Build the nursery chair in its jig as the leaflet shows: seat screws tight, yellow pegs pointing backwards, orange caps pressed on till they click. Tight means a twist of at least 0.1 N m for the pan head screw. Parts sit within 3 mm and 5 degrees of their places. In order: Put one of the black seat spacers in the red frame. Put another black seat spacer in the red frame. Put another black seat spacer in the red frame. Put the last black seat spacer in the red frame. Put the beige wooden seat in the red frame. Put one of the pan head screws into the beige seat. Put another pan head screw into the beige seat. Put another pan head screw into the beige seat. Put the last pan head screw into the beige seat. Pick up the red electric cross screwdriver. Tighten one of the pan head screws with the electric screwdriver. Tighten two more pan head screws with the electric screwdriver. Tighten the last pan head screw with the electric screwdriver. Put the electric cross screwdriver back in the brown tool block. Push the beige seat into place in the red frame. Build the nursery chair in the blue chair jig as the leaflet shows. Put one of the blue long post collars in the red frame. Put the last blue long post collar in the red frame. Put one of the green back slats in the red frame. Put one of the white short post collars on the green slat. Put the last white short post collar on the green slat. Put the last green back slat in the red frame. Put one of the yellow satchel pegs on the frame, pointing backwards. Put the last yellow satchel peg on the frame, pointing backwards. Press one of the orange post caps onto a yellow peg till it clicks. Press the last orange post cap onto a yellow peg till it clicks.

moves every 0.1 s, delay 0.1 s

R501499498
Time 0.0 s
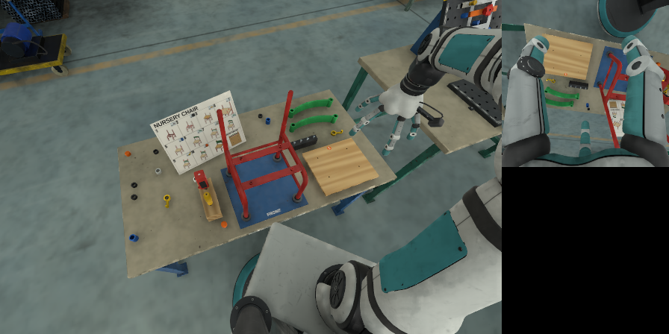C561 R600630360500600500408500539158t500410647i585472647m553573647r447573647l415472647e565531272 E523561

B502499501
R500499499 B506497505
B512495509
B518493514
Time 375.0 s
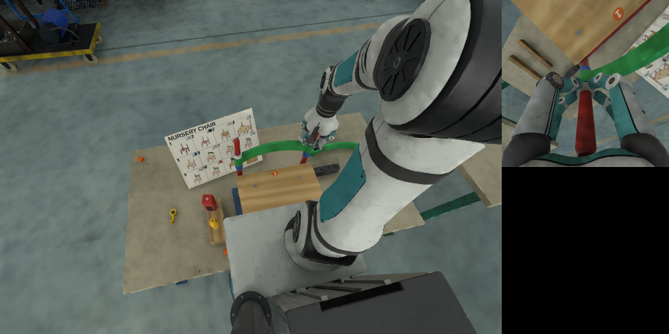C562 R555657364500600500490500599027t500479646i521493646m513518646r488518646l480494646e542527288 E488562

Rt500491500i509497500m506507500r494507500l491497500
Rt500492501m505507501
Rl494498501
Ri502499501
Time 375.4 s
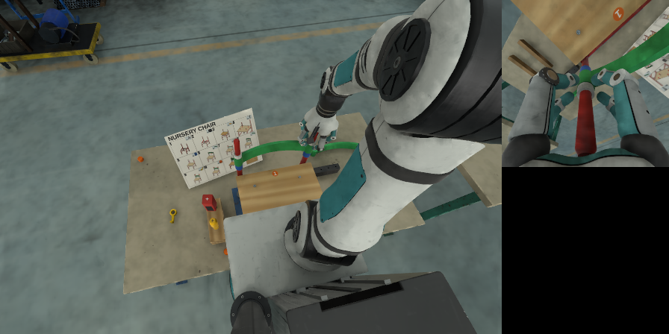C562 R555657364500600500490500599043t500470646i528491646m517524646r483524646l472491646e542527288 E488562

hold
R501495499
R501486499r500500501
R500474500
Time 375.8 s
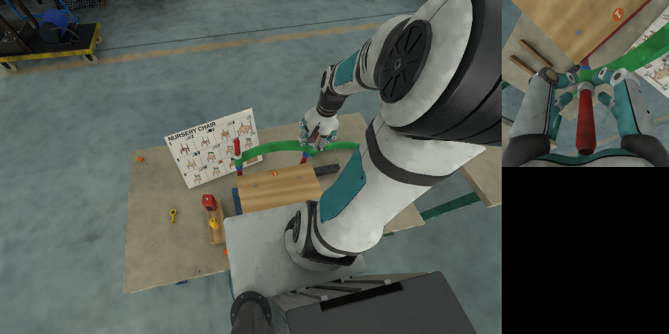C562 R556655364500600500490500599046t500470646i530490647m518525647r482525646l470491647e542527288 E488562

R500461499
R501452499
R501450499
R502455501
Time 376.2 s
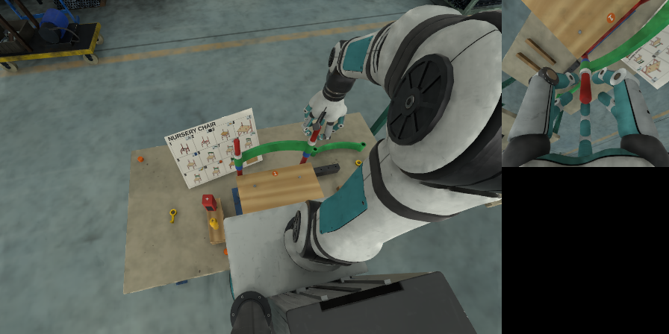C562 R556638364500600501490499599046t500469646i530490647m518525647r482525647l470491647e540526277 E488562

R505465504
R514478509499500500500t500499500i501500500r500501500
R526489516
R534503521t500498500m501501500r499501500l499499500
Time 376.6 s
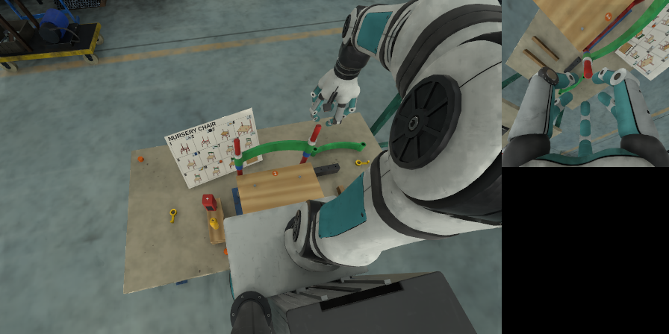C562 R560625367500600500490500599046t500469646i530490647m518525647r482525647l470491647e539526273 E488562

R537519524
R536531524i501500500m501501500r499501500l498499500
R534537523m501501500
R531540522t500499500i502499500m501501500r499501500
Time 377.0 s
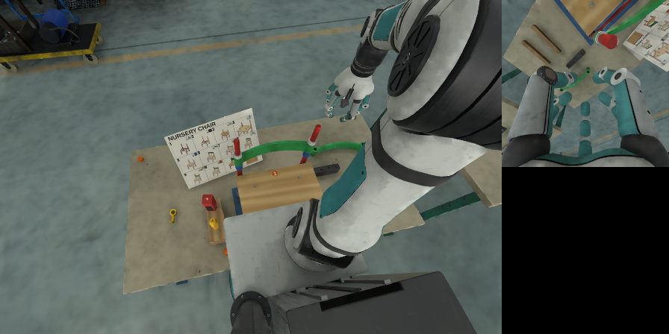C562 R575634376499600499490501599049t500467646i531490647m519526647r481526647l469490647e544527288 E488562

R527542522
R524544522t500498500m501501500r499501500l499500500
R522545521501499499500t500499500
R521546520t500499500i501500500m501501500r499501500l498500500
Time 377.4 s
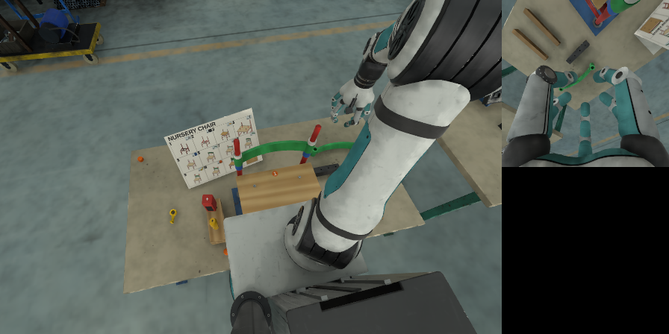C562 R586652386499600499490501599052t500466646i532489647m520527647r480527647l468489647e552533306 E488562

R520547519
R520547518t500499500i501500500m501501500r499501500
R520547518t500499500
R520547518t500498500i502499500m501502500r499501500l499499500
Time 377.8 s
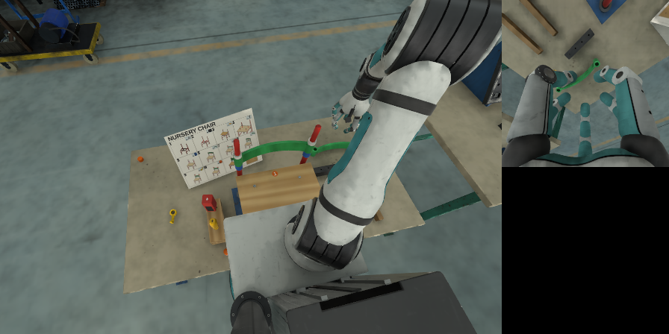C562 R595673395500600499489501599054t500465646i533489647m521528647r479528647l467489647e561543323 E488562

R520547518
R520547518r499502500l498499500
R519547518
R519547518t500499501i501500500m501501500
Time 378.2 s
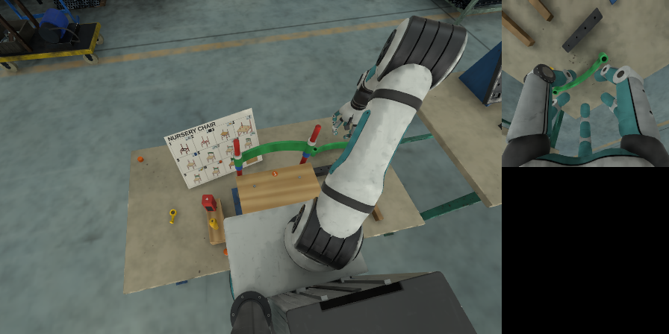C562 R604694403500600499489501599057t500463646i535489647m521530647r478529647l465489647e570558336 E488562

R519546518t500499501
R519546518t500499500
R519547518
R519546518
